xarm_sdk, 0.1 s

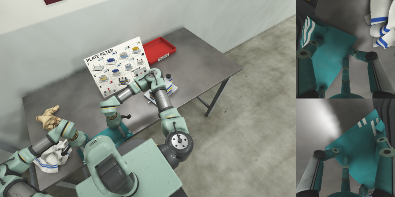R 410 -65 18, 0 0 -100, -54 84 0, 65, tips 0 -19 146, 73 42 145, -16 9 146. L 415 160 16, 0 1 -100, 47 88 0, 55, tips 0 18 147, 60 -34 147, -17 -9 146. Base. Camera -62 -46 913, 50 -27 -82, -54 -84 -5
right.set_servo_cartesian([410.0, -64.7, 18.5, 179.9, 0.1, -147.6])
right.set_gripper_position(390)
right.move_thumb(0.0, -18.6, 146.5)
right.move_index(73.2, 42.2, 145.4)
right.move_middle(-16.3, 9.2, 146.3)
left.set_servo_cartesian([415.2, 159.7, 15.9, 179.7, -0.4, 152.3])
left.set_gripper_position(328)
left.move_thumb(0.0, 18.4, 146.6)
left.move_index(59.6, -34.4, 147.0)
left.move_middle(-16.7, -9.1, 146.3)
base.move(0.0, 0.0, 0.0)

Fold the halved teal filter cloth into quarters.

right.set_servo_cartesian([410.0, -64.6, 18.6, 179.9, 0.1, -147.6])
right.set_gripper_position(391)
right.move_index(72.8, 42.5, 145.1)
right.move_middle(-16.3, 9.2, 146.1)
left.set_servo_cartesian([414.8, 159.7, 14.3, 179.5, 0.0, 152.2])
left.set_gripper_position(360)
left.move_thumb(0.0, 18.3, 146.6)
left.move_index(67.3, -38.7, 146.0)
left.move_middle(-16.8, -9.1, 146.3)
base.move(-0.1, 0.0, 0.0)
